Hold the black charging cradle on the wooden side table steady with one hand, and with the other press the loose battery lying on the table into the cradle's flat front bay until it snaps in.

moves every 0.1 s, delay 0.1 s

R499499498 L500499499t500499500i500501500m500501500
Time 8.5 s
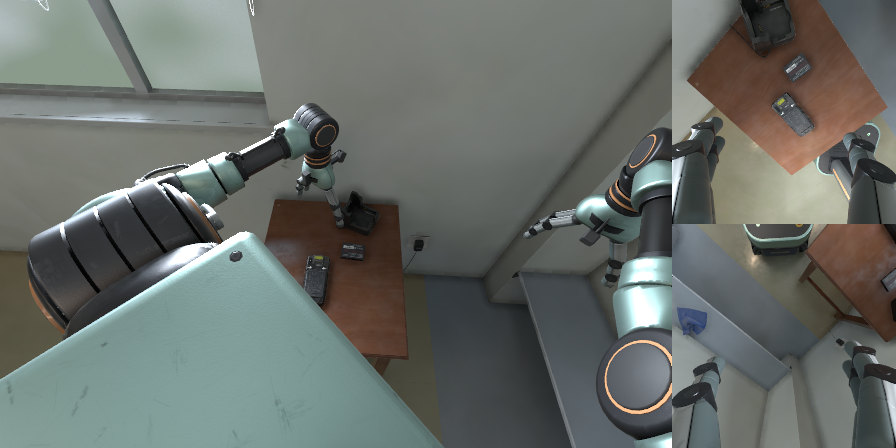C553 R611631331500600500434500575126t500425646i512574647m488574647e574577260 L490657383500600500566500425126t500575645i512426647m488426647e429601332

L502498500500498500500t500491500i500509500m500509500
L505496502501494500500t500488500i500512500m500512500
R500499497 L510494504501489500500t500489500i500511500m500511500
L514493506501484500500t500492500i500510500m500510500
L518491507501482500500t500493500i500504500m500504500
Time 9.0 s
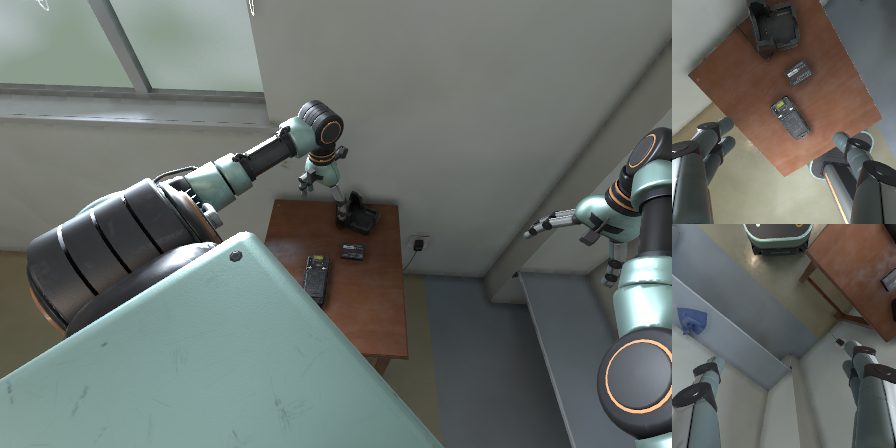C553 R611631331500600500434500575126t500425646i512574647m488574647e574577260 L493656385500600500575500433107t500563646i512439647m488439647e432603332

L520490507501481500500i500504500m500504500
L521489505501481500500t500501500i500503500m500503500
L522488504500481499500t500492502i500511501m500511501
L523487503500481499500t500501500i500501500m500501500
L524486501500482500500t500489500i500508500m500508500
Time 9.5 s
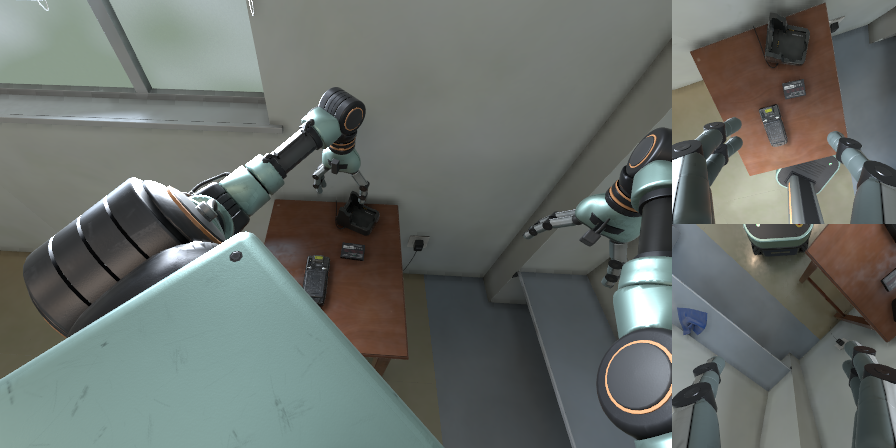C553 R611632330500600500434500575126t500425646i512574647m488574647e574577260 L504651389501600501593500463090t500555647i512448647m488448647e447609333

L522486500500484500500t500502498i500496499m500496499
L517488499500488500500
L510493499500493500500
Li500497500m500497500
L500498499500500500500t500501500
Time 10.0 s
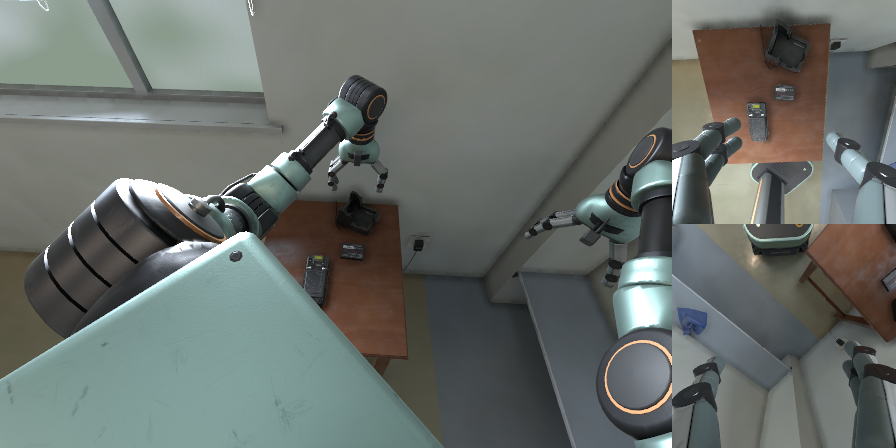C553 R611632330500600500434500575126t500425646i512574647m488574647e574577260 L513646389500600500599500485094t500556645i512445647m488445647e459610334

hold
hold
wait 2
L499498497
hold
hold
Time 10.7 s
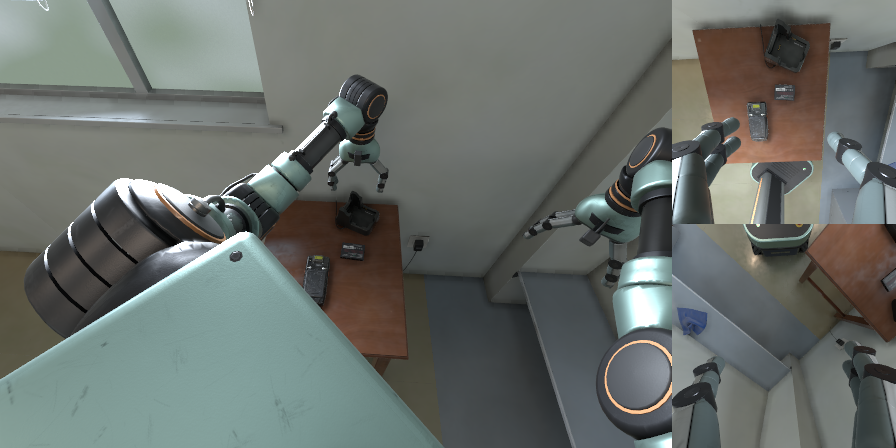C553 R611632330500600500434500575126t500425646i512574647m488574647e574577260 L513646389500600500599500484096t500557645i512444647m488444647e459610334

hold
R499499498 L500499499
R499501498 L500501499
R499505498e501505500 L500505499e503507500
R499511497e501511500 L500511498e503513501
R499516497e501516500 L500515499e503517501
R500519498e501517500 L500518499e503520500
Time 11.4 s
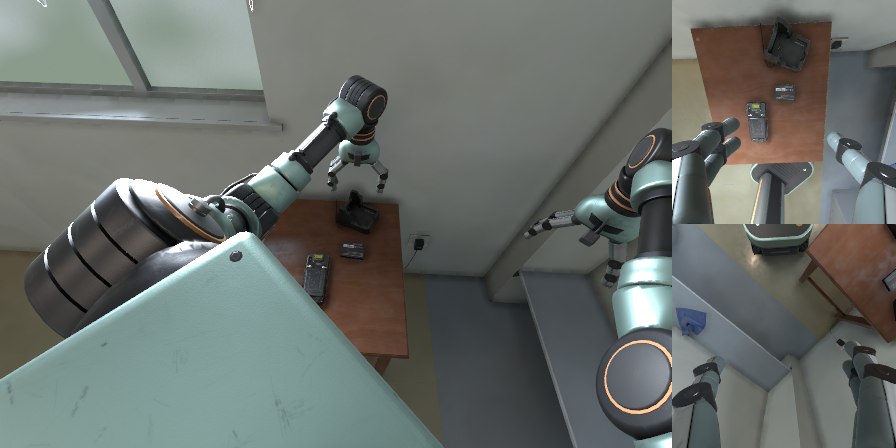C553 R611632330500600500434500575126t500425646i512574647m488574647e574578260 L513646389500600500599500484096t500557645i512444647m488444647e459612334

R500523498e502519500 L500523499e502523500
R500525498e502520500 L500526498e502524499
R499525498e501521500 L499525498e502523499
R499522498e501520500 L499522499e502522500
R499521498e501520500 L499520499e503522500
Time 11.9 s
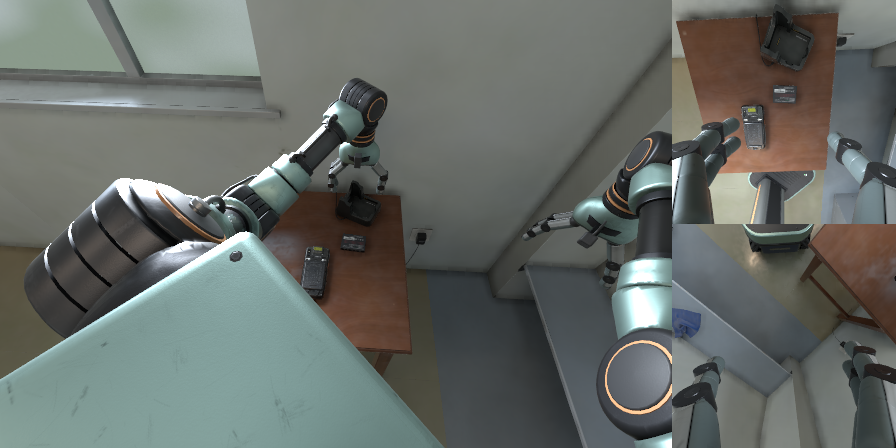C553 R611633330500600500434500575126t500425646i512574647m488574647e574577260 L513647389500600500599500484096t500557645i512444647m488444647e459611334

R499520498e501520500 L500520499e503522500
R500520498e501519500 L500520499e503522500
R500520498e501519500 L500520498e502521500
R500520497e501519500 L500520498e502521500
R499520498e501519500 L500520499e502521500
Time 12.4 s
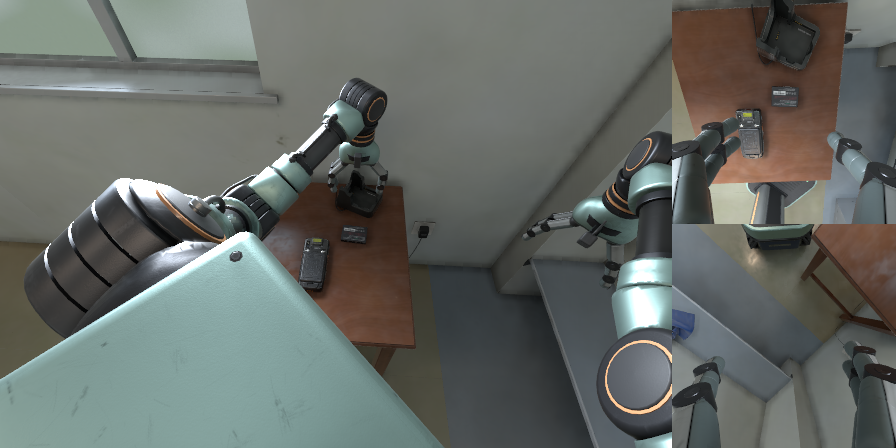C553 R611633331500600500434500575126t500425646i512574647m488574647e574577260 L513647389500600500599500484096t500557645i512444647m488444647e459611334

R499519498e501519500 L499519499e502521501
R499520498e501520500 L499520499e502522501
R500521498e501520500 L500520499e503522500
R499521498e501519500 L500520499e503522500
R500521498e501520500 L500521498e502522500
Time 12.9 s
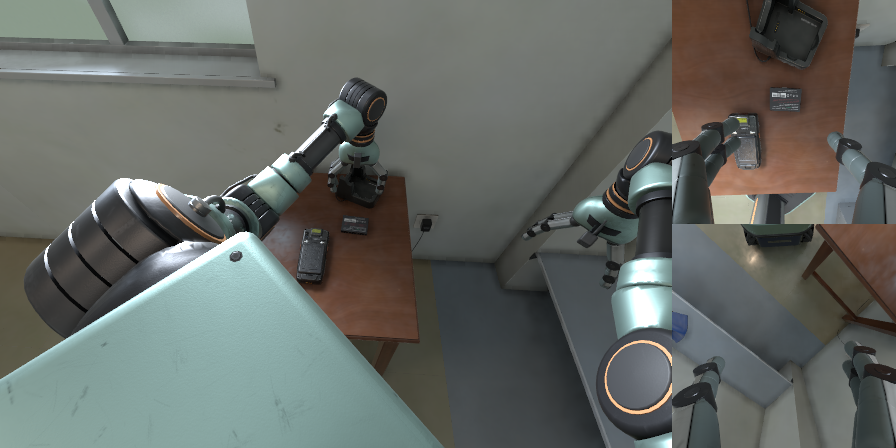C553 R611633331500600500434500575126t500425646i512574647m488574647e574577260 L513647389500600500599500484096t500557645i512444647m488444647e459611334

R499522498e501520500 L499522499e502523500
R500520498e501520500 L500520499e502522500
R499520498e501520500 L500520499e503521500
R499520498e501520500 L500520499e502521500
R499521498e501520500 L500521499e502522500
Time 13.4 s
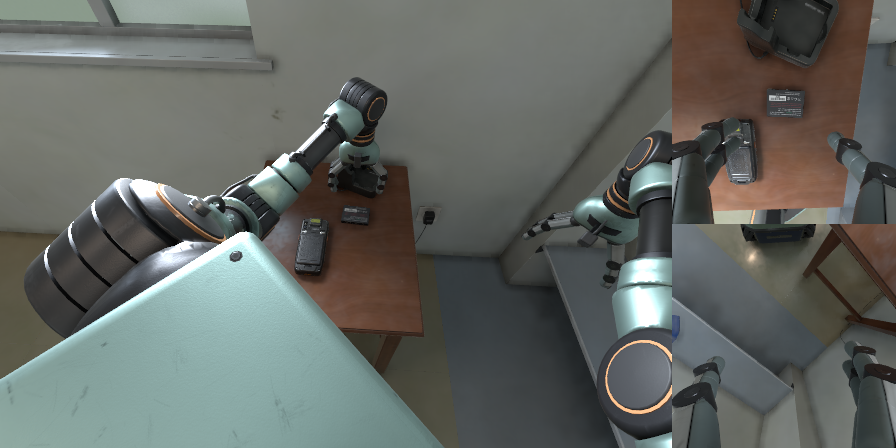C553 R611633331500600500434500575126t500425646i512574647m488574647e574578260 L513647389500600500599500484096t500557645i512444647m488444647e460612334

R500521498e501520500 L500521499e502522500
R500521498e501519500 L500520499e502522500
R500518498e501519500 L499517499e502521501
R499513498e501518501 L499513499e502519502
R499507498e501512500 L500508499e502512501
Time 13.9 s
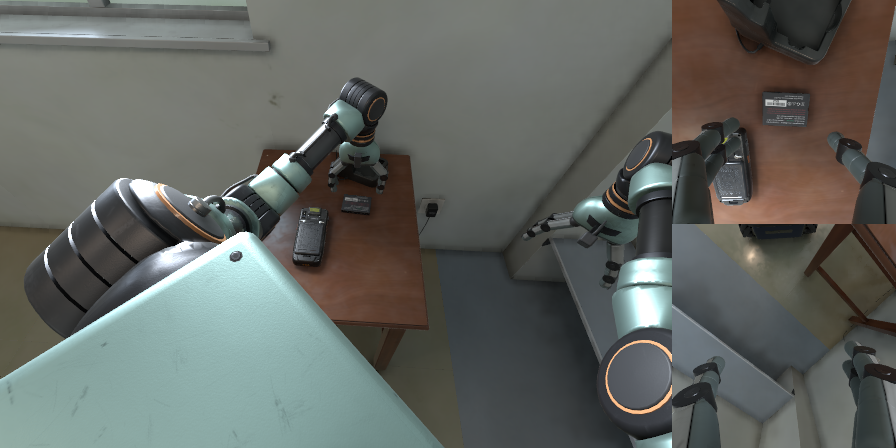C553 R611633331500600500434500575126t500425646i512574647m488574647e574577260 L513647389500600500599500484096t500557645i512444647m488444647e460611334

R499503498e501504500 Le502506500
hold
hold
hold
L501507501
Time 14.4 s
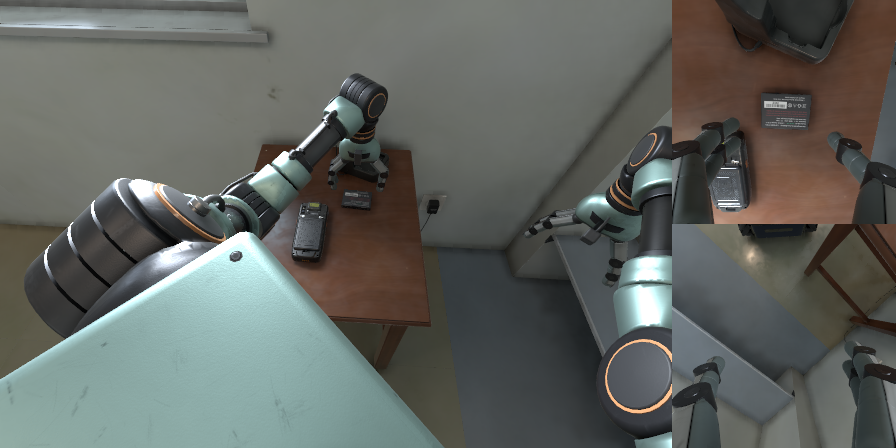C553 R611631331500600500434500575126t500425646i512574647m488574647e574577260 L513645389500600500599500484096t500557645i512444647m488444647e460610335

L503514503500499500500
R500500498 L503523502
L501528500
L500526499
L500519499500500500500
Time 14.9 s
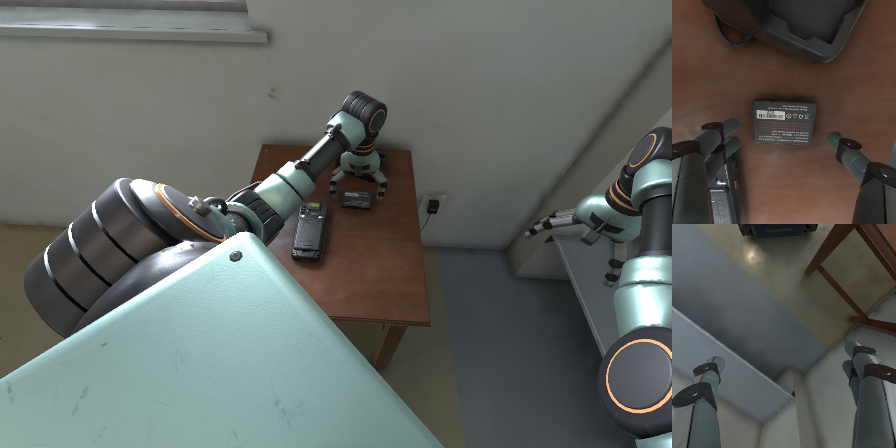C553 R611631331500600500434500575126t500425646i512574647m488574647e574577260 L514656390500600500599500485096t500557645i512444647m488444647e462612333

L500511499
L500506499
hold
hold
hold
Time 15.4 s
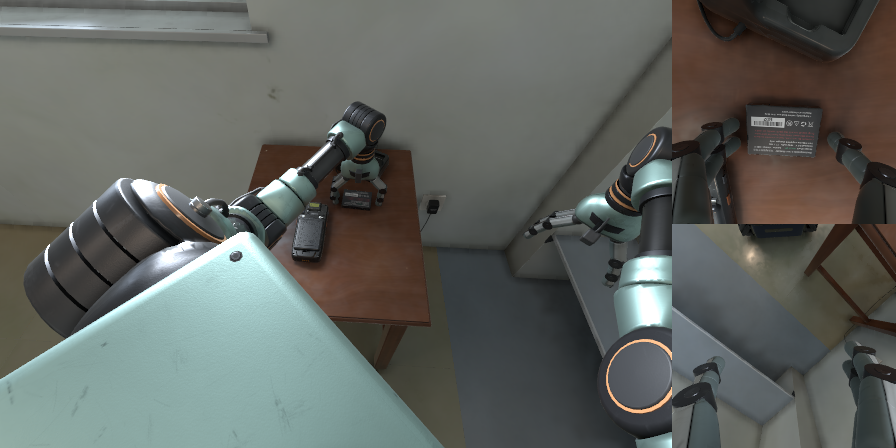C553 R611631331500600500434500575126t500425646i512574647m488574647e574577260 L514660391500600500599500485096t500557645i512444647m488444647e462614331

L499501499t500495500i500504500m500504500
Lt500487500i500512500m500512500
Li500512500
Li500512500m500512500
Lt500495500i500505500m500510500
Lt500496500i500505500m500505500
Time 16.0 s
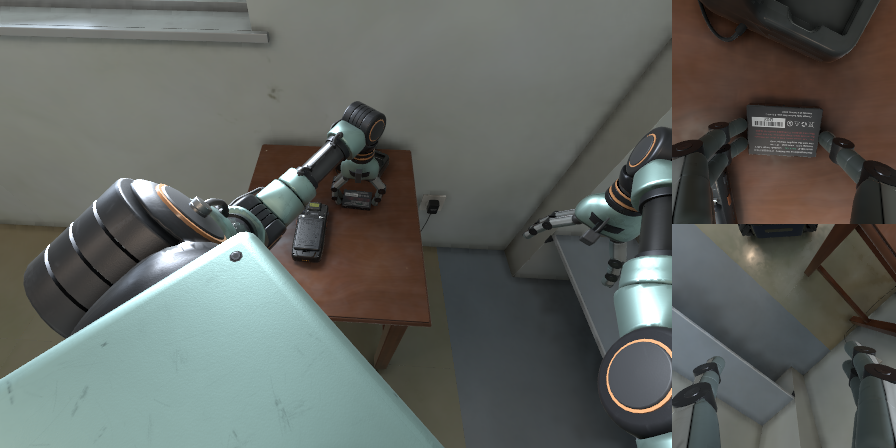C553 R611631331500600500434500575126t500425646i512574647m488574647e574577260 L514660391500600500599500485077t500546645i512453646m488453646e462614331

Lt500504500i500503500m500502500
Lt500496500i500509500m500508500
Lt500487499i500515499m500514499
Lt500483499i500516499m500516499
Lt500481498i500519498m500519498
Lt500479497i500519498m500519498
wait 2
L501495499
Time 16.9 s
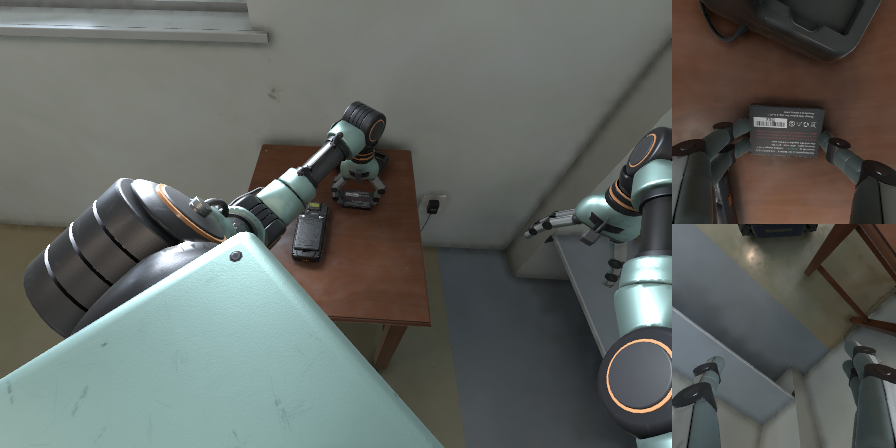C553 R611631331500600500434500575126t500425646i512574647m488574647e574576260 L514660391499600500599501485071t500546645i512457646m488457646e462614331

L502487501500501499500
L503475506501505499500
L504467510501510500500
L506461519502518501500
L508462526502526501500
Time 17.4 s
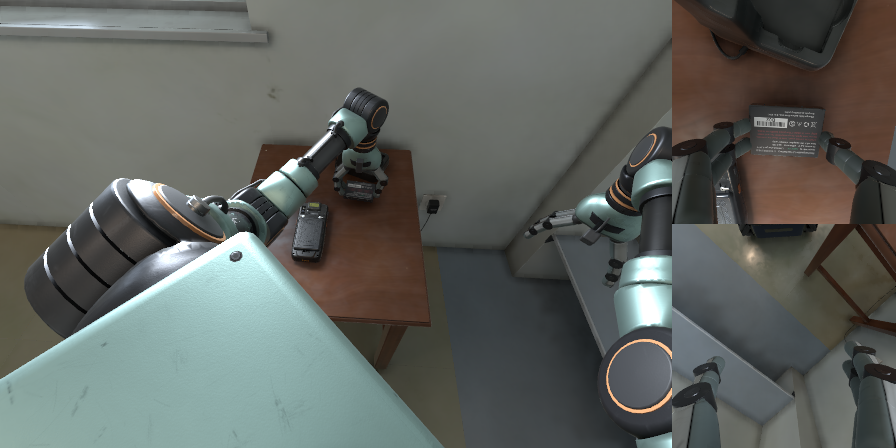C553 R611631331500600500434500575126t500425646i512574647m488574647e574577260 L515652393500600501598500478071t500546645i512458646m488458646e464611334

L508467529502531502500
L508473528502533503500
L508479525502533504500
L507482522501534504500
L507485520501534504500
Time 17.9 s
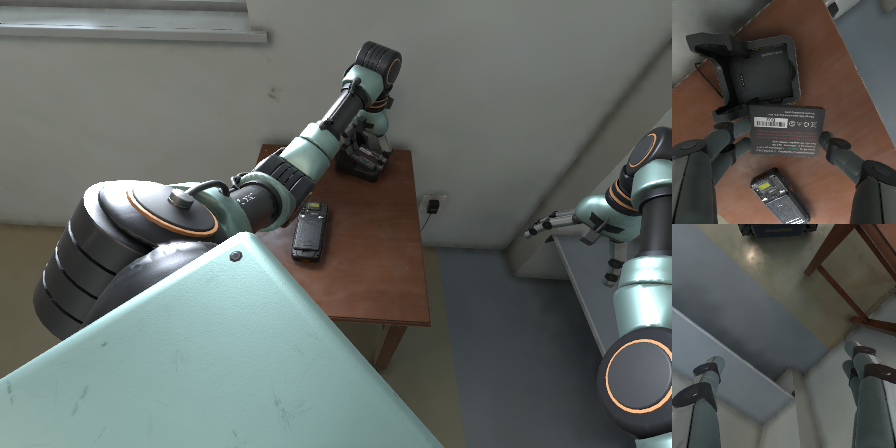C553 R611631331500600500434500575126t500425646i512574647m488574647e574577260 L519636408497600504572505430071t500546645i512458646m488458646e477600343

L507486518500534504500
L507487515500534505500
L507488513500534506500
L507489511499534506500
L507488509498533507500
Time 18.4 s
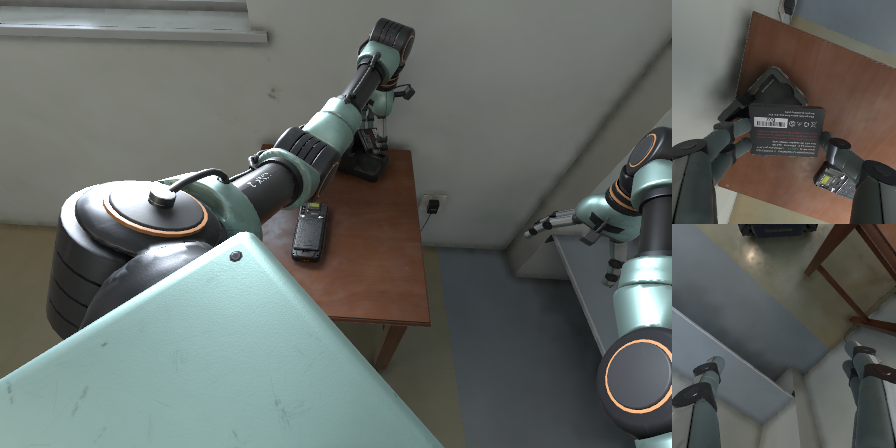C553 R611631331500600500434500575126t500425646i512574647m488574647e574577260 L523630418492599507517508402071t500546645i512458646m488458646e488589347

L507489508498533507500
L506489506497533507500
L504491504497527506500
L503493501498519504500
L502495499499510502500
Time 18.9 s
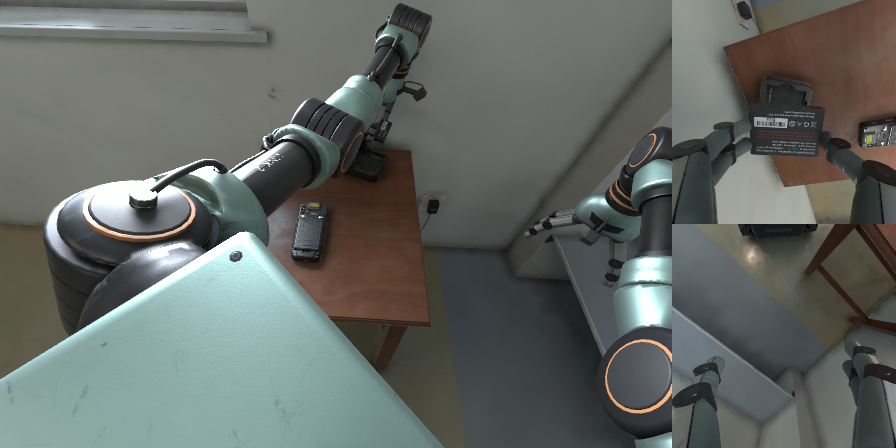C553 R611631331500600500434500575126t500425646i512574647m488574647e574577260 L526625422484598508460502408071t500546645i512458646m488458646e496578348

L500497499500503501500
hold
L500498498501500500500
hold
hold
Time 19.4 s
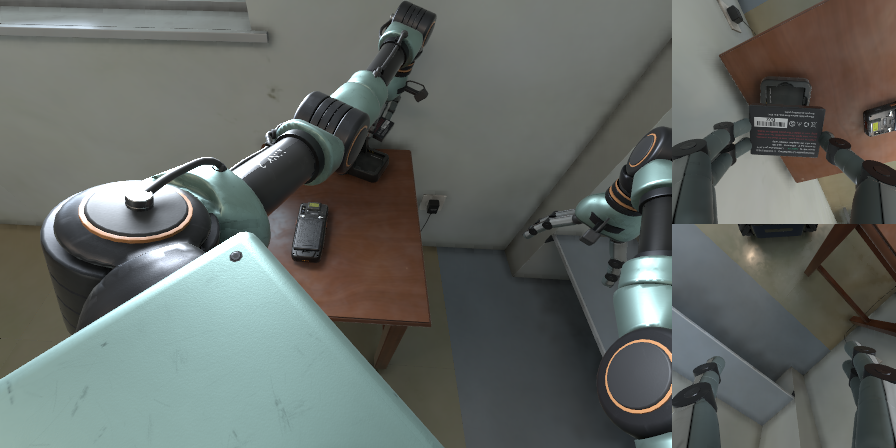C553 R611631331500600500434500575126t500425646i512574647m488574647e574577260 L527624423483598510452500413071t500546645i512458646m488458646e497577348

hold
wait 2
L499498497
hold
L499498498
hold
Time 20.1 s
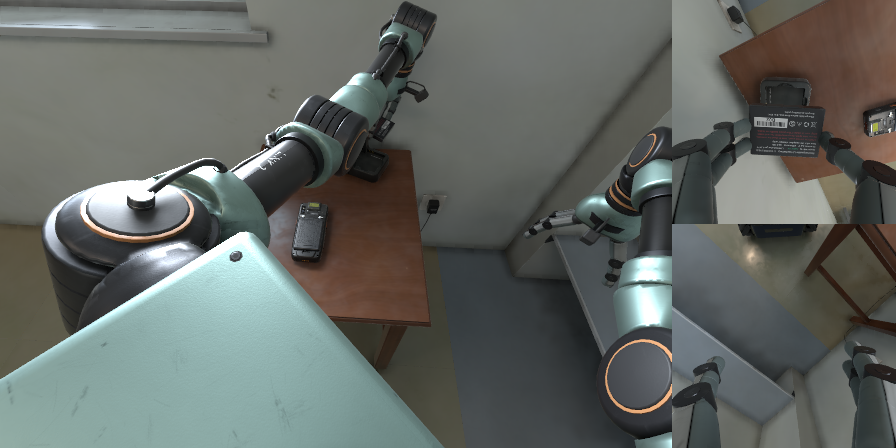C553 R611631331500600500434500575126t500425646i512574647m488574647e574577260 L527625423483598510452500412071t500546645i512458646m488458646e497577348

hold
R499501498 L499500498
R499507498e501507500 L499507498e501505501
R499516498e501516500 L499516498e501514501
R499522498e501520500 L500521498e501519500
R500522498e502519500 L500521499e501518500
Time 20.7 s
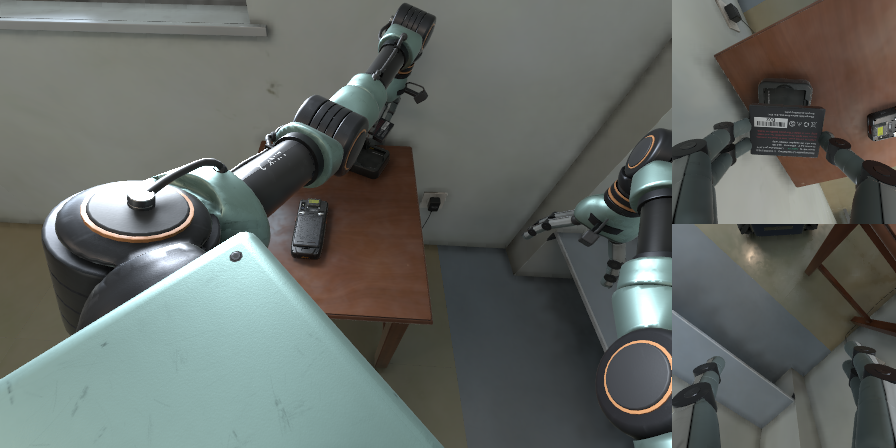C553 R611632331500600500434500575126t500425646i512574647m488574647e574576260 L526625423483598509452500412071t500546645i512458646m488458646e497576348

R500519498e502518500 L500518498e502517501
R500512498e501514500 L499511498e501513501
hold
hold
hold
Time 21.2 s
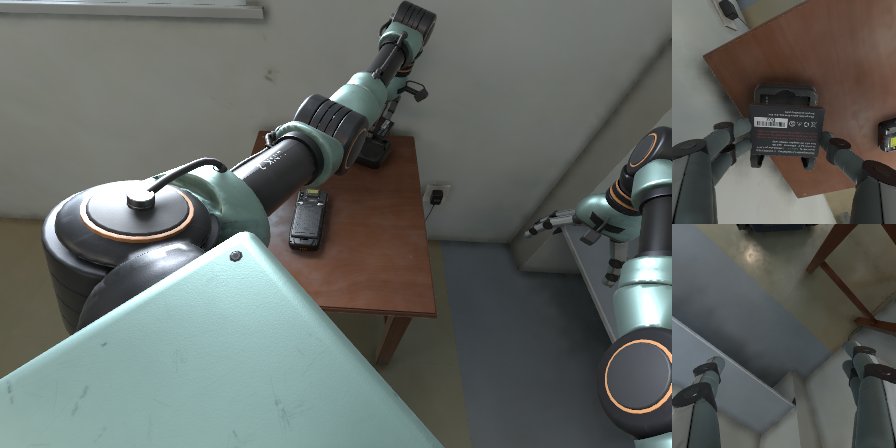C553 R611631331500600500434500575126t500425646i512574647m488574647e574577260 L526624423483598510452500412071t500546645i512458646m488458646e497577348

hold
R499500498
L499501498
L498507499501501499500
L497514501503501498500
